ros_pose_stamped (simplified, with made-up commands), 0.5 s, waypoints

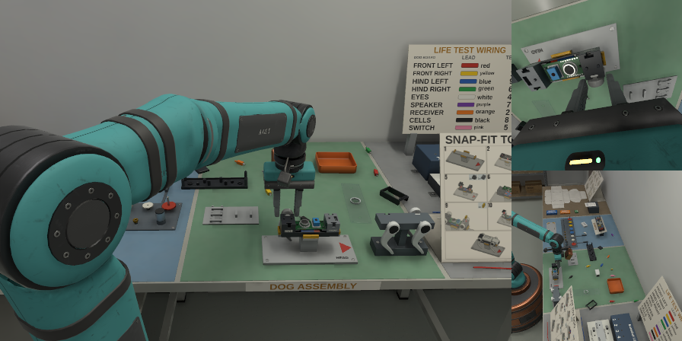R 526 -109 97, -1 0 -100, -30 95 0, 36. Camera -208 -238 616, 84 24 -48, 27 -96 0
pose: {position: {x: 0.5262, y: -0.1085, z: 0.0969}, orientation: {x: 0.154, y: -0.988, z: 0.000, w: 0.004}}
gripper: {position: 0.0355}

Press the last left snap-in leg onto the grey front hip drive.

pose: {position: {x: 0.5372, y: -0.1469, z: 0.1369}, orientation: {x: 0.159, y: -0.987, z: 0.000, w: 0.002}}
gripper: {position: 0.0415}
